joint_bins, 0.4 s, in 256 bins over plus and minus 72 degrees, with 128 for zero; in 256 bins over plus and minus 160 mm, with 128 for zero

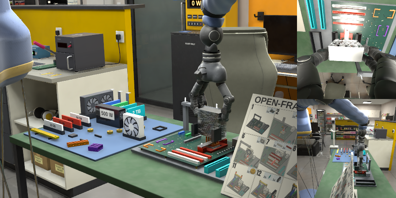R joints 92 83 -114 111 -70 -7 54, 533 -620 154, -1 0 -100, 46 89 0, 87, tips 0 -56 177, 15 53 178, -15 53 178. Torso joints 920. Base. Camera -961 -948 577, 91 34 -24, 34 -94 -4

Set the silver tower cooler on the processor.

128 128 128 128 129 128 128 154 128 113 129 128 141 129 128 141 129 128 128 128 128
